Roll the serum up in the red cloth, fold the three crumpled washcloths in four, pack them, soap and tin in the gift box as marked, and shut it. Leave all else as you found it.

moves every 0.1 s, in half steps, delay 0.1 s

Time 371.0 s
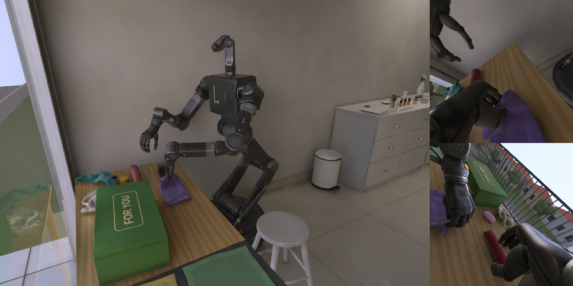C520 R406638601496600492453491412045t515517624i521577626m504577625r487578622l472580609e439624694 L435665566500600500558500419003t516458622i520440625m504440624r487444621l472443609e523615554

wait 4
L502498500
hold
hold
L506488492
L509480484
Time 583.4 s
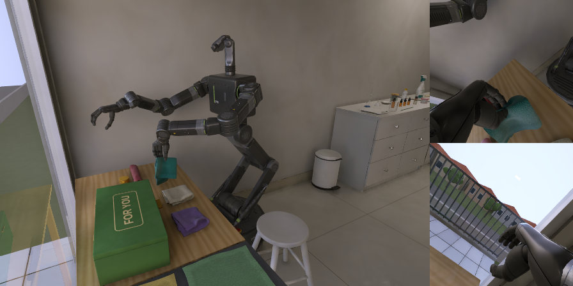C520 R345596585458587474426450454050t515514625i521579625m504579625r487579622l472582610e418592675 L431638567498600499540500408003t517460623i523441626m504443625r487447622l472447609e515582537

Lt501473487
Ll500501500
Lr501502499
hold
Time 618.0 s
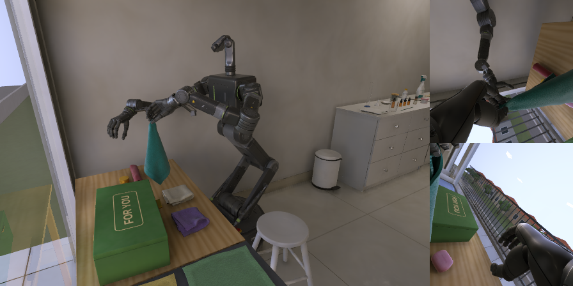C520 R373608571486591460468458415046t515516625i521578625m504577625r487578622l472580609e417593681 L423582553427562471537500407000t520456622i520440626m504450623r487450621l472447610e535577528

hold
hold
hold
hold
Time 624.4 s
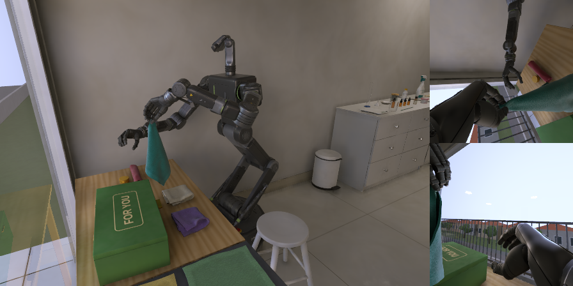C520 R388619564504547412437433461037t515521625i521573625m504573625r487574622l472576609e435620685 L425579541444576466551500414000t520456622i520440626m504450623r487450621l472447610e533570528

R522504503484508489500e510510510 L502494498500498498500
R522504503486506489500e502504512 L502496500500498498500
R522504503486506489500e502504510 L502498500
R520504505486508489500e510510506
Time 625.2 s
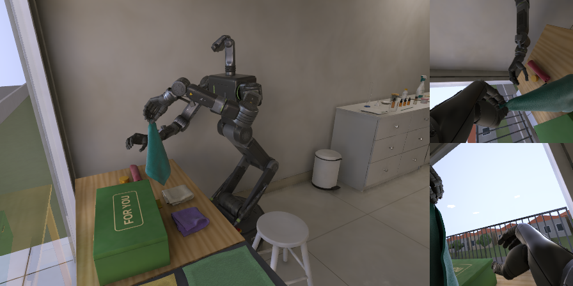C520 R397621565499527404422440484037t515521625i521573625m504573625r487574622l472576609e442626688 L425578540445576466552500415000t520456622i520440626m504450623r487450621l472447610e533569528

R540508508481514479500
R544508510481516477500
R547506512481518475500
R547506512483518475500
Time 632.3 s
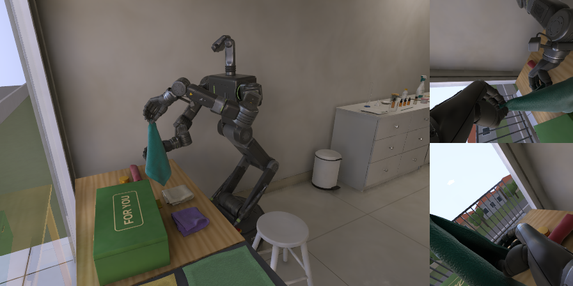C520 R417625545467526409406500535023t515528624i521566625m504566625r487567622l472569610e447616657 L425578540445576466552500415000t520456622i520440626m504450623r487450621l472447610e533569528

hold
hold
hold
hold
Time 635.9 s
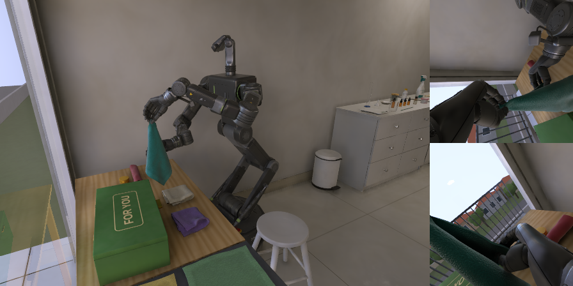C520 R418624548467526409406500535004t516539624i521558625m504558625r488556622l472558609e446616659 L425579540445576466552500415000t520456622i520440626m504450623r487450621l472447610e533569528

Rt501510497i500494498m500496499r500495500l500495500
Rt501513496i500493498r500495500
Rt501513496m500496499
Rt502521490i499487495m500495497l500499500
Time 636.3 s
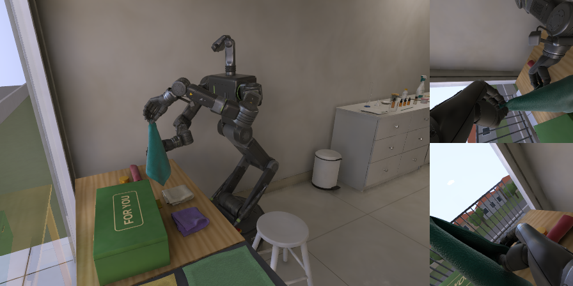C520 R418624548467526409406500535000t515540623i521556625m504555625r488552622l472554609e446616659 L425579540445576466552500415000t520456622i520440626m504450623r487450621l472447610e533569528

Rt503527487i498484493m501493497r500498500l500498500
Ri498483493
Rt504526487m501493497
hold
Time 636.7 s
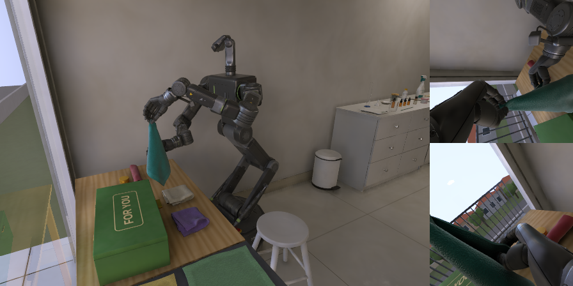C520 R418624548467526409406500535000t514542623i520557625m505554625r487550622l472552609e446616659 L425579540445576466552500415000t520456622i520440626m504450623r487450621l472447610e533569528

Rt504526487m500492497
hold
Ri500482493r500499500
Rt505527487l501499500
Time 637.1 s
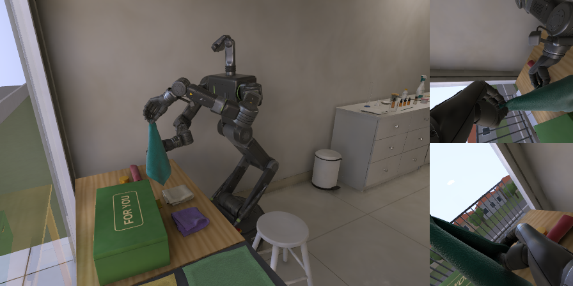C520 R418624548467526409406500535000t514542623i520556625m504554625r487550622l472552609e446616659 L425579540445576466552500415000t520456622i520440626m504450623r487450621l472447610e533569528

hold
hold
Rt504527486l500499500
hold
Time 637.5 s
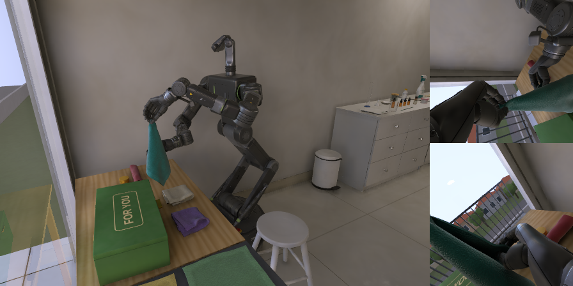C520 R418624548467526409406500535000t515542623i523556626m504554625r487549622l473551609e446616659 L425579540445576466552500415000t520456622i520440626m504450623r487450621l472447610e533569528

hold
hold
hold
hold
hold
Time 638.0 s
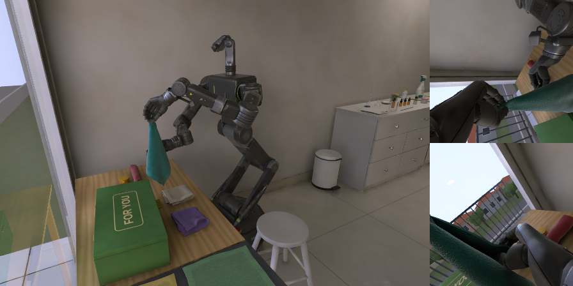C520 R418624548467526409406500535000t515542623i523556626m504554625r487549622l473551609e446616659 L425579540445576466552500415000t520456622i520440626m504450623r487450621l472447610e533569528

R498492502496492506500 L510494510
R496488504492482512500 L523492515
R496486506493478516500 L527494517498502502500
R496488506495478516500 L525494517
R496486504495478516500 L525494515500502502500
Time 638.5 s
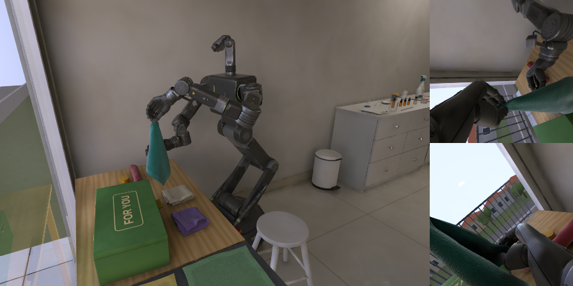C520 R418622548476520405403493523000t515542623i523556626m504554625r487549622l473551609e441616665 L429578542444575466552500414000t520456622i520440626m504450623r487450621l472447610e537569527

R496488504495478518500 L525496515500502502500
R498488504497480518500 L525498515498502502500
R498488504499480518500 L525500515498504502500
R496486504499480516500 L525500515
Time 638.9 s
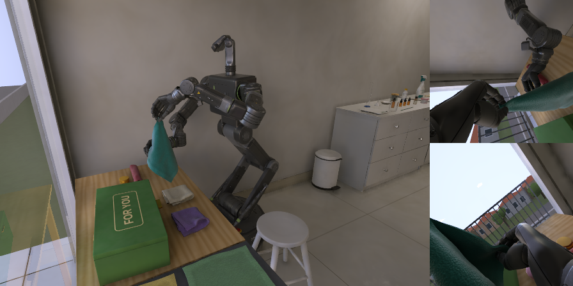C520 R418620548489515402402481508000t515542623i523556626m504554625r487549622l473551609e436614670 L435577545442574466550500414000t520456622i520440626m504450623r487450621l472447610e542570526

R496486504499480518500 L525500515500502502500
R498488502501480518500e473480515 L523500515498502502500
R498490504503480518500e472478513 L523502517498502502500
R498486504503480520500 L523504515498502502500
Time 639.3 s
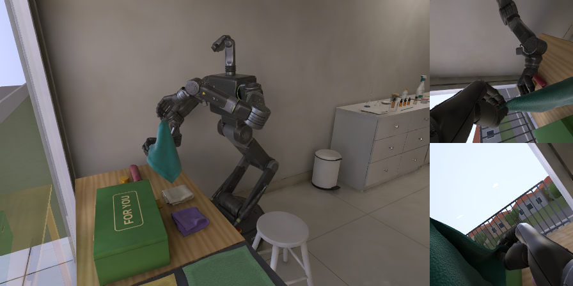C520 R418618548502515401405468494000t516542623i523556626m504553625r487549622l473551609e430610673 L439578547440573467549500413000t520456622i520440626m504450623r487450621l472447610e547571525

R498486504503480520500 L523504515500502502500
R498488502505482520500m500492496 L523506515500502502500
R498490502507482520500 L521506515498502502500
R498488502507482520500 L521506515498502502500
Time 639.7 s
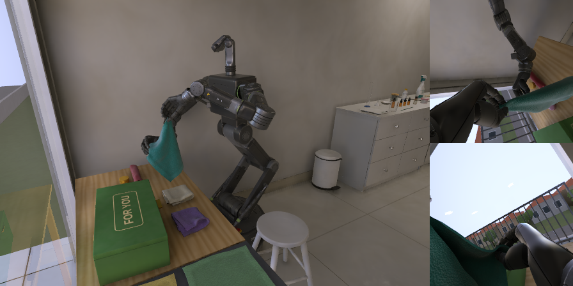C520 R418616548513519403413455480000t516542623i523556626m504553625r487549622l473551609e426606676 L444580550439572467548500412000t520456622i520440626m504450623r487450621l472447610e552571525

R498488504507482520500r500499500 L519506515498502502500
Ri497482492 L512504512500502502500
R500494504502496504500
R500496502
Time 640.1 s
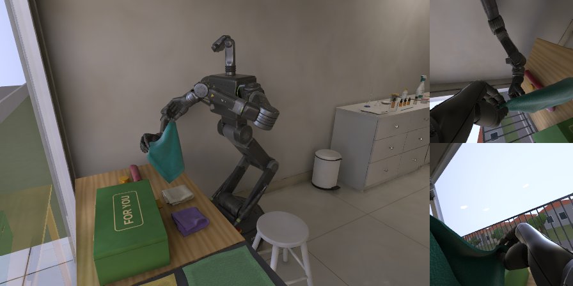C520 R418615548520525405421447469000t516542623i523555626m503553625r487548622l473551609e423603677 L447581552437571468546501411000t520456622i520440626m504450623r487450621l472447610e556572525

hold
hold
hold
hold
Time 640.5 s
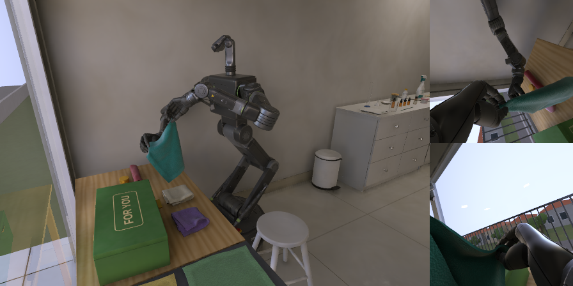C520 R417615548521525405421447469000t516542623i523555626m503553625r487548622l473551609e423603677 L447581552437571468546501411000t520456622i520440626m504450623r487450621l472447610e556572525

L500496504
hold
hold
hold
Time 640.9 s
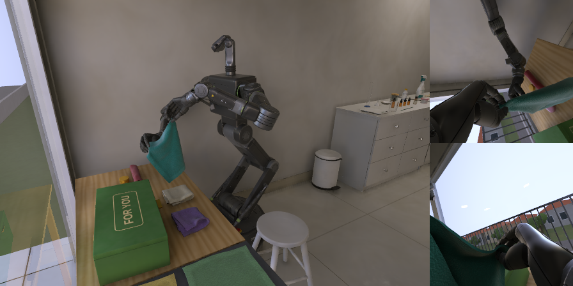C520 R417615548521525405421447469000t516542623i523555626m503553625r487548622l473551609e423603677 L447581552437571468546501411000t520456622i520440626m504450623r487450621l472447610e555572525

hold
hold
hold
hold
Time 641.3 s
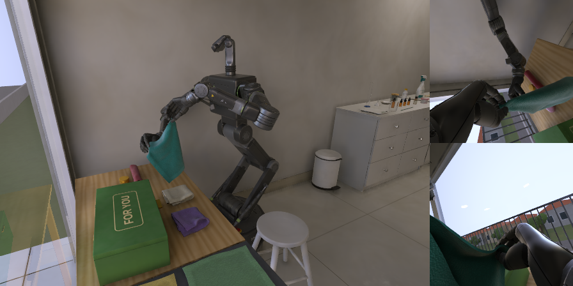C520 R417615548521525405421447469000t516542623i523555626m503553625r487548622l473551609e423603677 L447581552437571468546501411000t520456622i520440626m504450623r487450621l472447610e555572525

hold
hold
hold
hold
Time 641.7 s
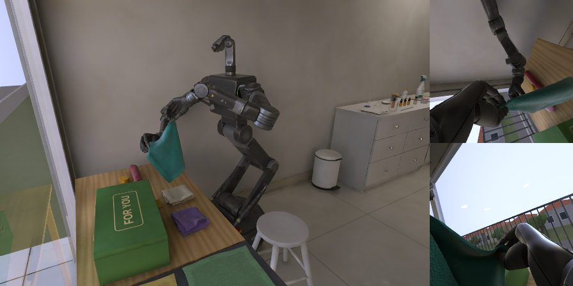C520 R417615548521525405421447469000t516542623i523555626m503553625r487548622l473551609e423603677 L447581552437571468546501411000t520456622i520440626m504450623r487450621l472447610e555572525

hold
hold
hold
hold
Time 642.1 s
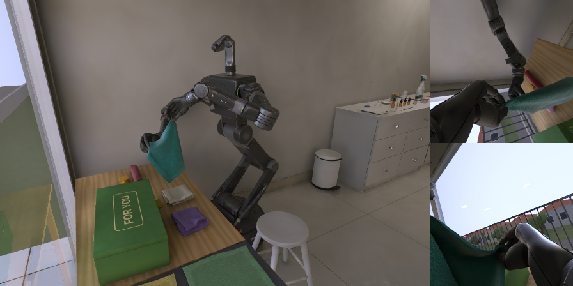C520 R417615548521525405421447469000t516542623i523555626m503553625r487548622l473551609e423603677 L447581552437571468546501411000t520456622i520440626m504450623r487450621l472447610e555572525

hold
hold
R500494502504494508500 L508502508498500500500
R500490502511486514500 L514506511498502502500
R500488504513484518500 L519508513
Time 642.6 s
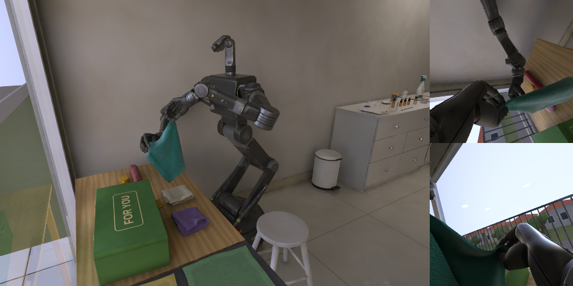C520 R417614548522528407424445466000t516542623i523555626m503553625r487548622l473551609e422600678 L448582553437571467546500411000t520456622i520440626m504450623r487450621l472447610e557572526

R500488504513484518500 L521510515498502502500
R500490502513484520500e482466501 L519510515498502502500
R502488500513482520500 L517512513498502502500
R502488500513482520500 L517512513498502502500e526494501
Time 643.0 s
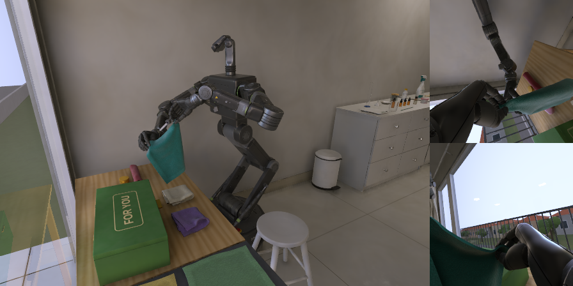C520 R418613549529540413437440451000t516542623i523555626m503553625r487548622l473551609e418594678 L452584555435569468545500411000t520456622i520440626m504450623r487450621l472447610e562573526

R502490502515484519500 L517512513500502502500
R502488504515486521500 L519512513500502502500
R504488502515486521500 L517514513498502502500
R504490502517486521500 L517514513498502502500
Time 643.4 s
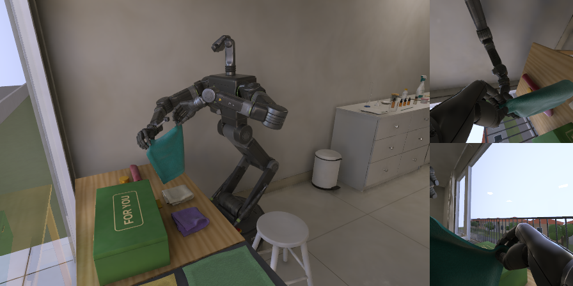C520 R418612549531553421452437438000t516542623i523555626m503553624r487548622l473551609e415587677 L455587557434568468544500410000t520456622i520440626m504450623r487450621l472447610e567572527

R504490500517486521500 L517514513498502502500
R504490500517486521500 L517516513500502502500
R506490500519486523500 L515518513500504502500
R506492502521488521500 L515518513
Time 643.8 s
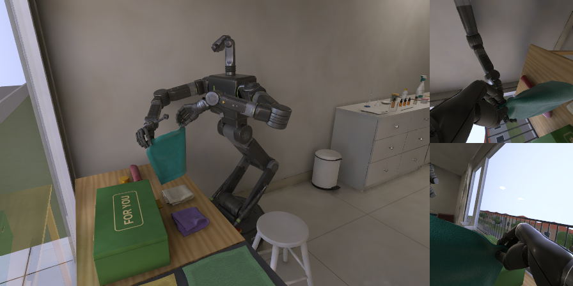C520 R419611548529568432469440426000t516542623i523555626m503552624r487548622l473551609e413569672 L458591560432567469542501409000t520456622i520440626m504450623r487450621l472447610e571572528

R504490502519488521500 L515516513498502502500
R504490502521488521500 L515518513498502502500
R506492502521488521500 L514520511498502502500
R506492500523490521500e536418451 L515520513
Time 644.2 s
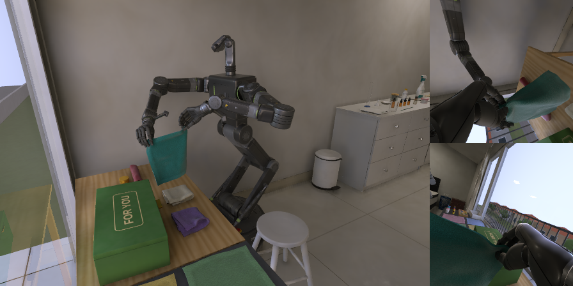C520 R419610549523581446485448416000t516542623i523555626m503552624r487548622l473551609e417548663 L461595562431565469541500409000t520456622i520440626m504450623r487450621l472447610e575572529

R506494500523490519500e542428452 L513520514498502502500
R506494500523492519500 L512520512498502502500
R506496502525492517500e558438444 L513522514500502502500
R506492500525492517500e556450450 L512522512500502502500
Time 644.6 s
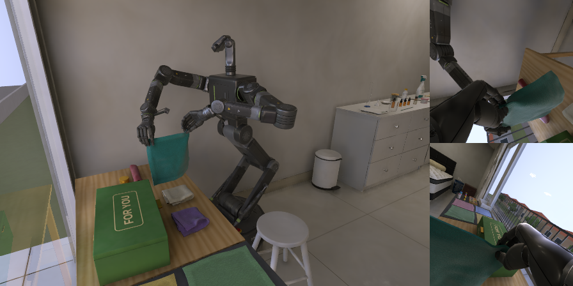C520 R420610549514591462498461408000t516542623i523555626m503552624r487548622l473551609e427534653 L464600564429564469540500408000t520456622i520440626m504450623r487450621l472447610e578572530

R506494500527494515500e545468464 L512522512498502502500
R506496500529496513500e535484469 L511522514498502502500
R504496500528498511500e529494471 L509522514
R504496498530498509500e529502469 L508524512498502500500
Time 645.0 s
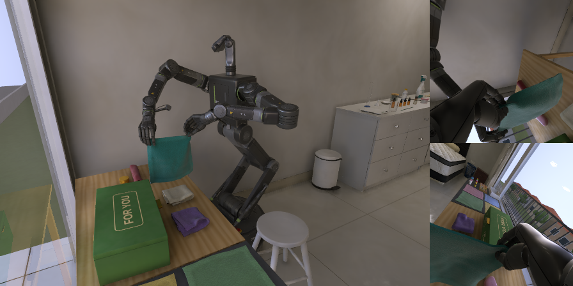C520 R421609549505598481506481402000t516542623i523555626m503552624r487548622l473551609e435529646 L466605566428562470538500408000t520456622i520440626m504450622r487450621l472447610e580573530

R504496498532500507500e531510463 L508524512498504502500
R502498498524502505500e523512473 L508516510
hold
hold
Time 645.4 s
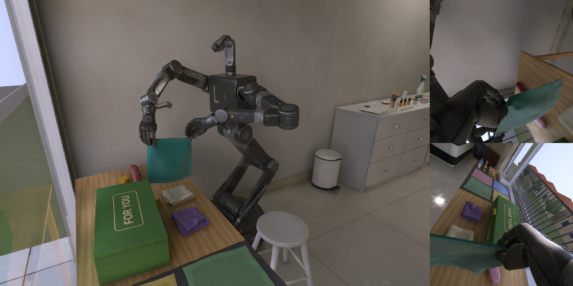C520 R422609549500600500506500400000t516542623i523555626m503552624r487548622l473551609e439531641 L467610567426561471537500407000t519456622i520440626m504450622r487450621l472447610e581573531

hold
hold
hold
hold
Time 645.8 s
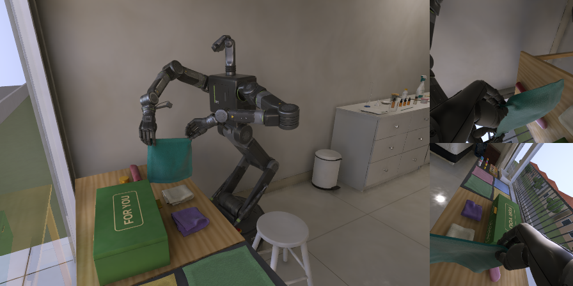C520 R422609549500600500506500400000t516542623i523555626m503552624r487548622l473551609e439531641 L467610567426561471537500407000t519456622i520440626m504450622r487450621l472447610e581573531

hold
hold
hold
hold
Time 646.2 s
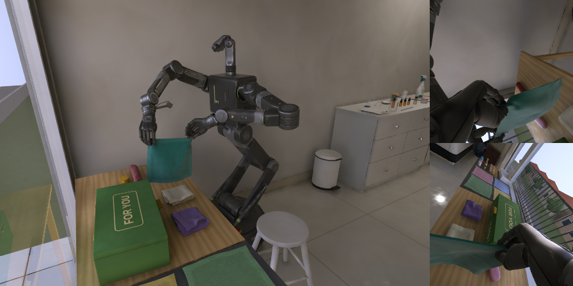C520 R422609549500600500506500400000t516542623i523555626m503552624r487548622l473551609e439531641 L467610567426561471537500407000t519456622i520440626m504450622r487450621l472447610e581573531

hold
hold
hold
hold
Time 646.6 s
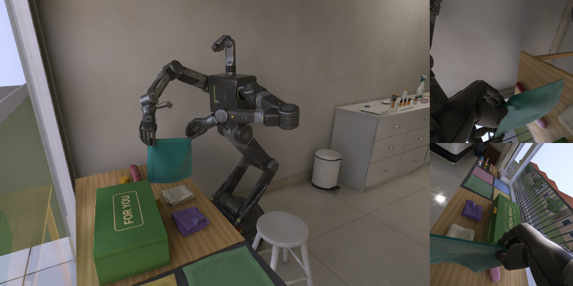C520 R422609549500600500506500400000t516542623i523555626m503552624r487548622l473551609e439531641 L467610567426561471537500407000t519456622i520440626m504450622r487450621l472447610e581573531

hold
hold
hold
hold
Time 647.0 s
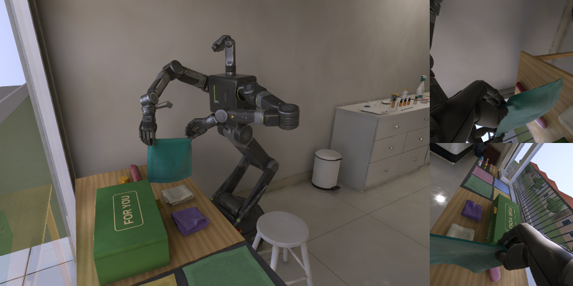C520 R422609549500600500506500400000t516542623i523555626m503552624r487548622l473551609e439531641 L467610567426561471537500407000t519456622i520440626m504450622r487450621l472447610e581573531

hold
hold
hold
hold
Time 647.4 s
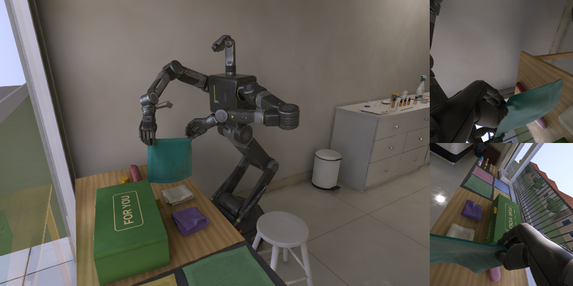C520 R422609549500600500506500400000t516542623i523555626m503552624r487548622l473551609e439531641 L467610567426561471537500407000t519456622i520440626m504450622r487450621l472447610e581573531

hold
hold
hold
hold
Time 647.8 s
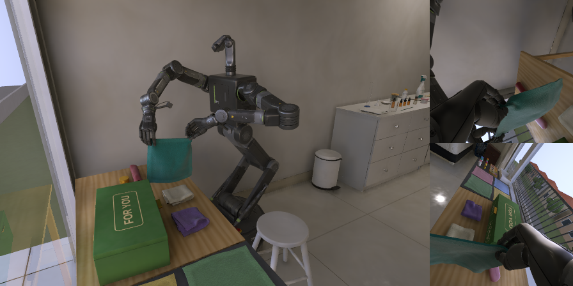C520 R422609549500600500506500400000t516542623i523555626m503552624r487548622l473551609e439531641 L467610567426561471537500407000t519456622i520440626m504450622r487450621l472447610e581573531

hold
R493504520 L495498522502500496500
R486512539e469496531 L488496541502500494500
R482516549e460498544 L484494549502500494500
R482518549e462502542 L484492551
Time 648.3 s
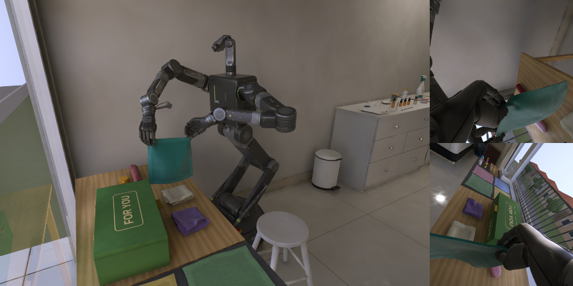C520 R420612555500600500506500400000t516542623i523555626m503552624r487548622l473551609e434529646 L464609573428563471537500407000t519456622i520440626m504450622r487450621l472447610e575578530

R482510547e466500541 L484494551502500496500
R484502547e468496543 L484494551502500494500
R484496547e472492545 L484496551502500494500
R482496549 L484496553502500496500
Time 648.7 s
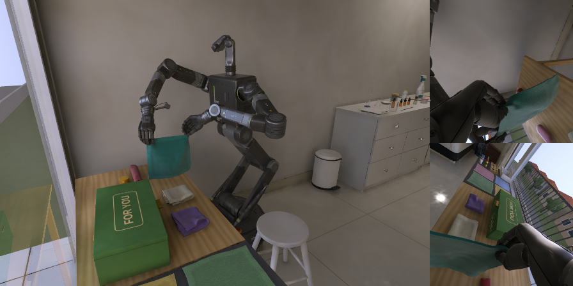C520 R416613565500600500506500400000t516542623i523555626m503552624r487548622l473551609e428528655 L461609583430566472537499407000t519456622i520440626m504450622r487450621l472447610e564585529

R482498551 L484498553502500496500
R482498549 L482496551502500494500
R482498545 L484498547
R484500541 L488500545502500496500
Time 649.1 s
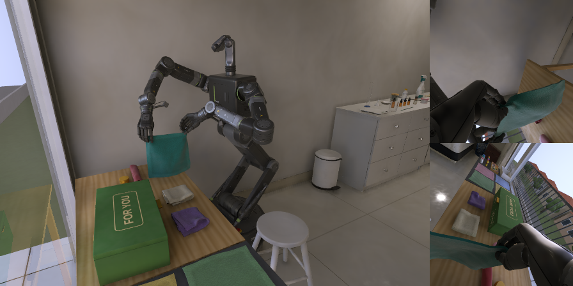C520 R412614575500600500506500400000t516542623i523555626m503552624r487548622l473551609e424526664 L456609592432568472537499407000t519456622i520440626m504450622r487450621l472447610e551592531

R488500539 L490500542
R489500534e481506535 L490500538502500498500
R493498520e485508525 L495498524
R498498508 L498498512
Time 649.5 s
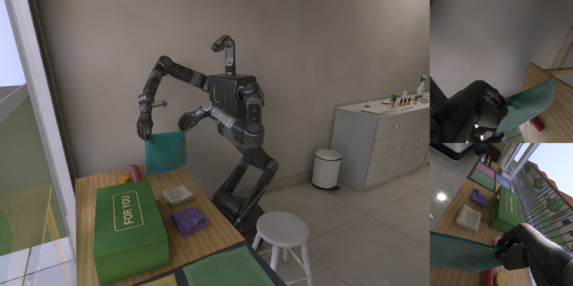C520 R409614581500600500506500400000t516542623i523555626m503552624r487548622l473551609e421526670 L454610599433569473537500407000t519456622i520440626m504450622r487450621l472447610e543596533

hold
hold
hold
R500498500
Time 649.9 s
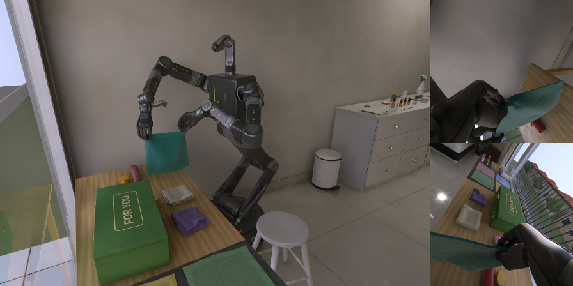C520 R409614581500600501506501400000t516542623i523555626m503552624r487548622l473551609e421526670 L454610599433569473537500407000t519456622i520440626m504450622r487450621l472447610e543596534

hold
hold
hold
hold
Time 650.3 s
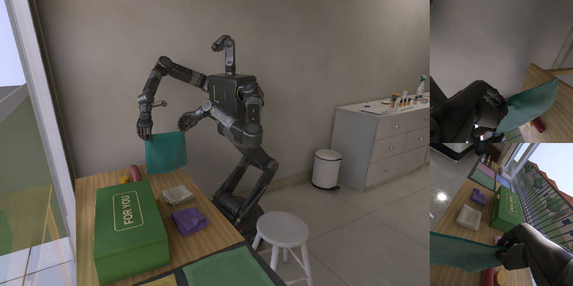C520 R409614581500600501506501400000t516542623i523555626m503552624r487548622l473551609e421526670 L454610599433569473537500407000t519456622i520440626m504450622r487450621l472447610e543596534

hold
hold
hold
hold
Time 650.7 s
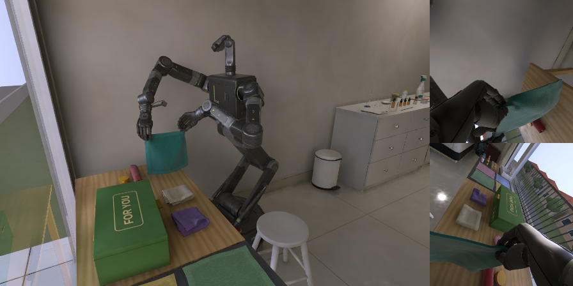C520 R409614581500600501506501400000t516542623i523555626m503552624r487548622l473551609e421526670 L454610599433569473537500407000t519456622i520440626m504450622r487450621l472447610e543596534

hold
hold
hold
hold
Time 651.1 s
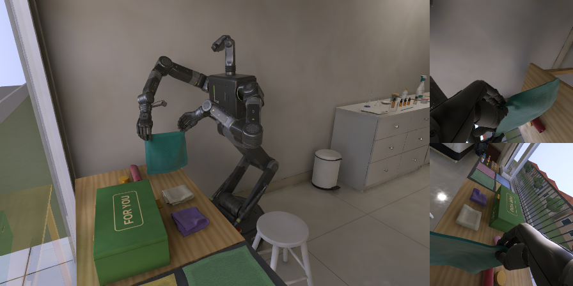C520 R409614581500600501506501400000t516542623i523555626m503552624r487548622l473551609e421526670 L454610599433569473537500407000t519456622i520440626m504450622r487450621l472447610e543596534

hold
hold
hold
R496510498 L500510502
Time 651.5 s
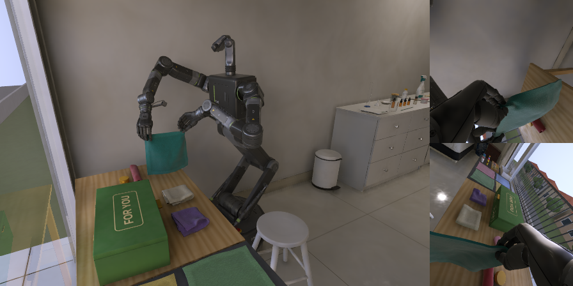C520 R409614581500600501506501400000t516542623i523555626m503552624r487548622l473551609e421526670 L454610599433569473537500407000t519456622i520440626m504450622r487450621l472447610e543596534

R494522494 L498522498
R498526488 L502526492
R505520480 L509522484500500500500
R511518476 L513520479498500502500
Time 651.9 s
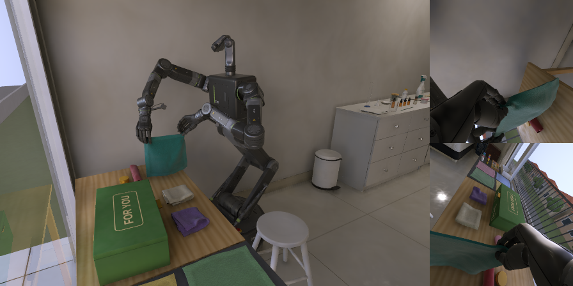C520 R409620579500600501506501400000t516542623i523555626m503552624r487548622l473551609e420530667 L454615597433569473537500407000t519456622i520440626m504450622r487450621l472447610e547597534

R511518476 L513520479
R511522476 L513522479500500502500
R511522476 L513524479500500502500
R511522474 L513524477498500504500
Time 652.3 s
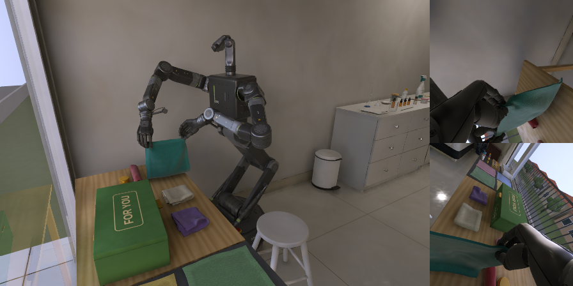C520 R411624574500600501506501400000t516542623i523555626m503552624r487548622l473551609e421534661 L456620592431567472537500407000t519456622i520440626m504450622r487450621l472447610e555596533

R509522474 L513522477498500504500
R511522474 L515522477498500504500
R511522476 L513524477498500504500
R511522476 L513524477
